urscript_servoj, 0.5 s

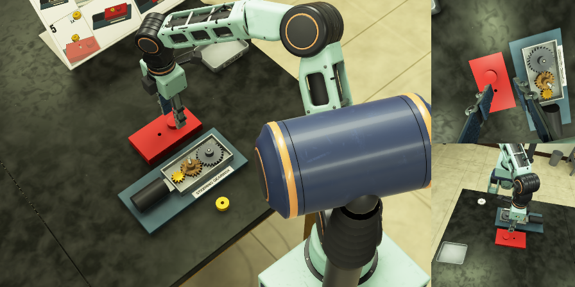R joints 31 43 57 92 -39 66 -57, 553 67 114, 1 0 -100, -100 -4 -1, 46. Torso joints 397. Base. Camera -291 432 1295, 49 -27 -83, -59 -80 -9
servoj([0.5326, 0.7513, 0.9949, 1.6037, -0.6807, 1.1590, -0.9914])
rq_move(171)
set_torso([0.397])
set_base([0.000, 0.000, 0.0000])

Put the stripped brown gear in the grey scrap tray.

servoj([0.6331, 0.5565, 1.0862, 1.9318, -0.5821, 1.0108, -0.8932])
